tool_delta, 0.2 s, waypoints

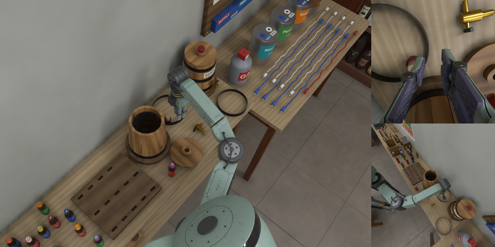R 49 1424 881, 5 100 -8, 57 -9 -82, 25. Base. Camera 1496, 5 86 50, 100 -6 0

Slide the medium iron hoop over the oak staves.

R502494522502501500500 B500500500
